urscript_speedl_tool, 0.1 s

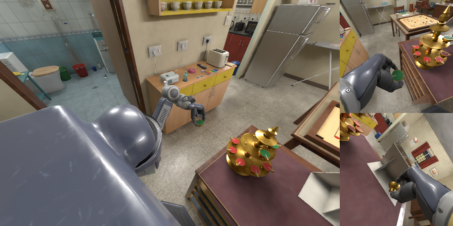R 568 451 -185, 39 91 16, 47 -34 81, 12, tips 15 29 125, 15 66 125, 7 45 63, -10 43 56, -22 41 51. L 162 470 399, 29 87 -41, -82 0 -57, 21, tips 15 -21 124, 15 -71 126, 6 -45 62, -10 -43 56, -22 -42 51. Base. Head 55 45. Camera 1513, 0 71 71, 100 0 0

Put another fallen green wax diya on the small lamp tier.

speedl(in_tool([0.008, 0.001, -0.007, 0.00, 0.00, 0.00]), a=5) # right
rq_move(255) # right
set_thumb([0.000, 0.000, 0.000]) # right
set_index([0.000, 0.000, 0.000]) # right
set_middle([0.000, 0.000, 0.000]) # right
set_ring([0.000, 0.000, 0.000]) # right
set_little([0.000, 0.000, 0.000]) # right
speedl(in_tool([-0.007, 0.004, -0.003, 0.00, 0.00, 0.00]), a=5) # left
rq_move(239) # left
set_thumb([0.000, 0.000, 0.000]) # left
set_index([0.000, 0.000, 0.000]) # left
set_middle([0.000, 0.000, 0.000]) # left
set_ring([0.000, 0.000, 0.000]) # left
set_little([0.000, 0.000, 0.000]) # left
set_base([-0.002, 0.004, 0.00])
set_head([0.00, 0.00])
